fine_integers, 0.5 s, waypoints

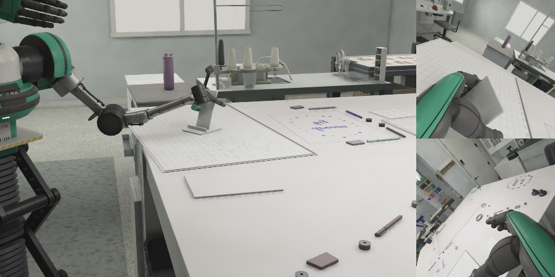R 472 -137 1416, 18 95 -26, 98 -20 -8, 96, tips 15 -12 123, 21 106 124, 4 106 125, -13 107 122, -28 104 102. L 383 705 1026, 14 89 -44, 98 -17 -3, 80, tips 15 2 124, 21 -92 125, 4 -92 125, -13 -93 121, -28 -95 107. Camera 1470 -989 1446, -53 81 -27, 84 55 -1
47230,-13697,141598,-15919,-12207,-11381,9600,1500,-1211,12304,2108,10567,12423,398,10633,12532,-1251,10671,12162,-2809,10439,10221,38333,70537,102594,-16949,-14035,-10297,7955,1517,215,12425,2087,-9247,12529,377,-9233,12513,-1264,-9263,12137,-2762,-9465,10716

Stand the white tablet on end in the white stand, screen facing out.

47241,-13713,141592,-15920,-12207,-11380,9600,1492,-1200,12307,2113,10562,12425,393,10631,12533,-1256,10666,12164,-2811,10435,10223,38028,68404,104190,-16954,-14039,-10304,8840,1524,514,12428,2087,-9947,12529,377,-9933,12513,-1264,-9962,12137,-2752,-9935,10529
